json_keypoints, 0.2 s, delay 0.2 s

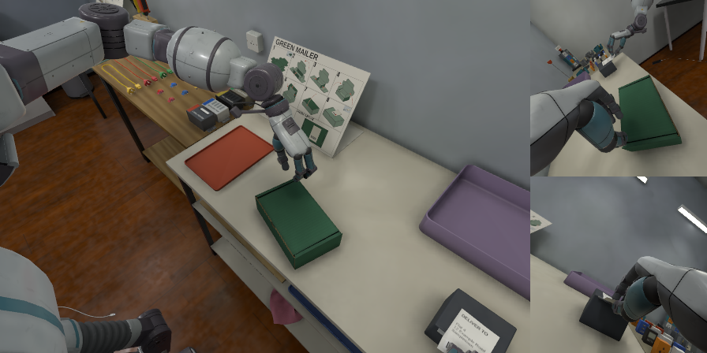R 610 -471 94, 78 12 -62, 61 8 78, 0, tips 22 49 152, 30 67 153, 6 67 153. L 647 62 149, 1 0 -100, -11 99 0, 30, tips 22 -33 153, 30 -83 155, 6 -83 155. Base. Camera 295 -381 778, 33 57 -75, 81 -58 -7
{"right": {"points": [516.7, -485.8, 168.4, 603.6, -472.3, 86.3, 615.9, -470.6, 101.9], "thumb": [21.8, 49.1, 151.6], "index": [29.8, 66.9, 153.3], "middle": [5.7, 67.0, 152.9]}, "left": {"points": [646.3, 61.9, 268.9, 644.3, 86.8, 148.9, 649.7, 37.6, 148.9], "thumb": [21.7, -33.0, 152.9], "index": [29.9, -83.1, 154.7], "middle": [5.9, -82.9, 154.5]}, "base": [0.0, 0.0, 0.000]}

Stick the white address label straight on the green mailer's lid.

{"right": {"points": [441.8, -486.8, 250.8, 529.0, -475.1, 168.5, 541.3, -473.7, 184.2], "thumb": [22.5, 52.4, 150.2], "index": [29.5, 63.7, 153.0], "middle": [5.8, 64.9, 152.0]}, "left": {"points": [645.0, 62.1, 269.9, 643.2, 87.1, 150.0, 648.7, 37.7, 149.9], "thumb": [21.8, -32.9, 152.9], "index": [30.0, -83.2, 155.1], "middle": [5.9, -83.1, 154.6]}, "base": [-0.4, -0.1, -0.001]}
